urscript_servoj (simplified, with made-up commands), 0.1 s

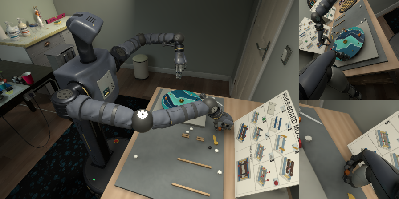R joints 83 -2 -84 39 73 -51 13, 737 56 27, 0 0 -100, 86 50 0, 15, tips 15 32 125, 24 61 126, 6 62 125, -10 41 66, -21 39 59. L joints 46 87 -36 104 119 -78 -54, 434 388 130, 0 1 -100, -35 94 1, 96, tips 15 12 123, 24 -106 124, 7 -106 126, -10 -40 66, -21 -39 60. Torso joints 641. Base. Camera 609 -623 742, -28 72 -64, 95 32 -5
right: servoj([1.4402, -0.0321, -1.4707, 0.6740, 1.2679, -0.8976, 0.2256])
right: rq_move(216)
right: set_thumb([0.015, 0.032, 0.125])
right: set_index([0.024, 0.061, 0.126])
right: set_middle([0.006, 0.062, 0.125])
right: set_ring([-0.010, 0.041, 0.066])
right: set_little([-0.021, 0.039, 0.059])
left: servoj([0.8004, 1.5130, -0.6250, 1.8109, 2.0816, -1.3607, -0.9496])
left: rq_move(0)
left: set_thumb([0.015, 0.012, 0.123])
left: set_index([0.024, -0.106, 0.124])
left: set_middle([0.007, -0.106, 0.126])
left: set_ring([-0.010, -0.040, 0.066])
left: set_little([-0.021, -0.039, 0.060])
set_torso([0.641])
set_base([0.000, 0.000, 0.0000])

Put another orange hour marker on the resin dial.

right: servoj([1.4380, -0.0354, -1.4711, 0.6684, 1.2686, -0.8972, 0.2221])
right: rq_move(246)
right: set_thumb([0.016, 0.042, 0.121])
right: set_index([0.023, 0.054, 0.124])
right: set_middle([0.006, 0.058, 0.123])
right: set_ring([-0.010, 0.041, 0.064])
right: set_little([-0.021, 0.039, 0.058])
left: servoj([0.8010, 1.5110, -0.6248, 1.8092, 2.0804, -1.3622, -0.9492])
left: set_index([0.024, -0.106, 0.125])
left: set_middle([0.006, -0.106, 0.127])
set_base([0.000, 0.000, -0.0001])
